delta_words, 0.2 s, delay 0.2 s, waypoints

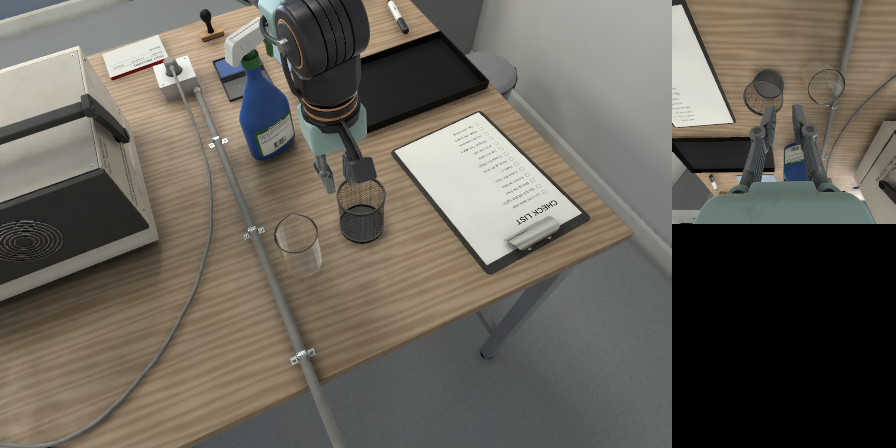R -28 492 383, 1 100 0, -91 1 -41, 21. Camera 1538, -6 85 53, 100 7 0

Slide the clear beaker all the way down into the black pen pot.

R left 48 down 23 near 9 tipleft 1
